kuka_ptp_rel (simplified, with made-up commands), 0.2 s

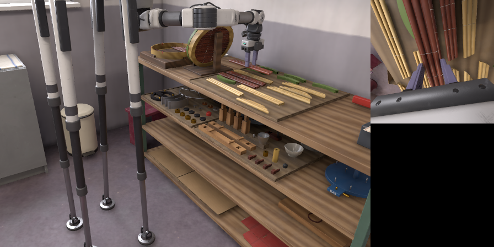R joints 78 97 -94 94 -83 85 -74, 704 -282 947, 0 1 -100, 100 0 0, 38. Torso joints 678. Base. Camera -463 -1338 1365, 53 73 -44, 81 -58 2

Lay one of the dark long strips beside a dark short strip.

PTP_REL {A1 -0.05, A2 -0.02, A3 -0.03, A4 -0.06, A5 -0.01, A6 0.00, A7 -0.01}
GRIP(28.8)
SET_base({forward -23.9, left 17.7, turn_left 0.00})
